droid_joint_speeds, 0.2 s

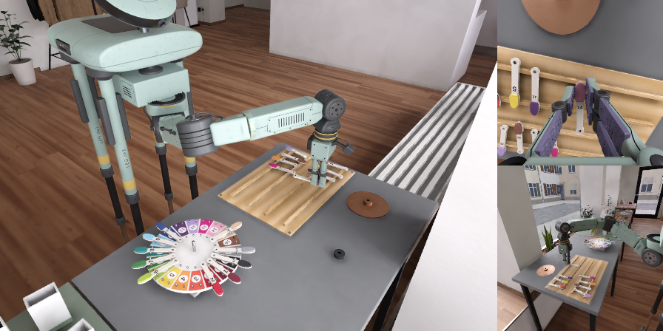R joints 23 110 -85 90 -70 94 49, 716 218 62, 1 0 -100, 32 -95 0, 17. Torso joints 551. Base. Camera 1204 -535 690, -61 57 -55, 68 73 -1

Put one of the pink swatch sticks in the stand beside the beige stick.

[0.65, -0.05, 0.32, 0.48, 0.02, 0.14, -1.16, 0.90, 0.000, 0.000, 0.000, 0.00]
